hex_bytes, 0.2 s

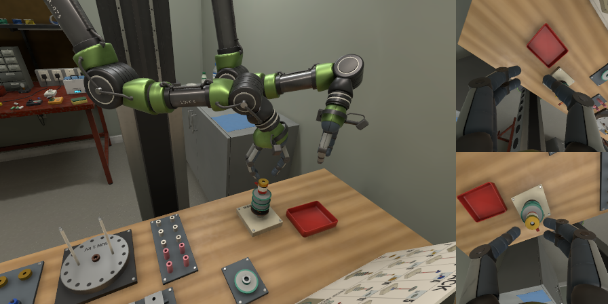R 116 369 519, 0 100 1, -99 0 -13, 37, tips 0 -28 145, 12 26 146, -12 26 146. L 294 341 575, 0 100 0, -51 0 -86, 36, tips 0 27 146, 12 -26 147, -12 -26 147. Base. Camera 561, 1 51 86, 100 -3 0

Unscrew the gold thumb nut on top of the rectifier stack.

7FD7F18D28087FC8CCB52800800800800800800800800800800800800800800800B80800800800800800800800800800800800800
